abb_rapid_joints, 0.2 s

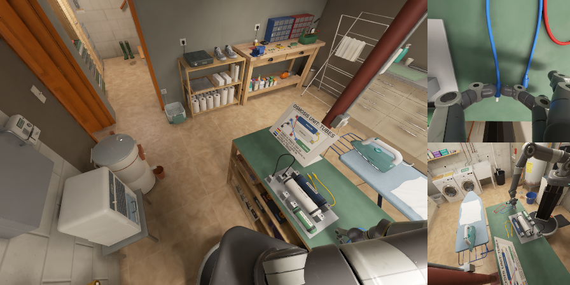R joints 62 61 8 102 -31 24 95, 338 -423 33, -4 1 -100, -73 -69 2, 5, tips 0 -17 157, 30 106 170, 0 12 159, -30 101 173. Torso joints 932. Base. Camera 14 181 998, 61 21 -76, 33 -95 0
MoveAbsJ [62.4,61.1,7.7,101.8,-30.6,23.7,95.3], vmax, fine, tool0;
g_MoveTo 5.2;
Set_thumb [0.0,-16.8,157.1];
Set_index [30.3,106.2,170.2];
Set_middle [0.0,11.7,159.1];
Set_ring [-30.3,101.5,173.5];
Set_torso [932.3];
Set_base [0.0,0.0,0.0];

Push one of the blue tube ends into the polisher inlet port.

MoveAbsJ [61.8,55.5,6.0,109.1,-28.5,13.5,99.6], vmax, fine, tool0;
g_MoveTo 0.0;
Set_thumb [0.0,-2.4,148.8];
Set_index [30.3,98.2,175.2];
Set_middle [0.0,-11.3,144.5];
Set_ring [-30.3,98.0,175.6];
Set_base [-0.2,0.0,0.0];
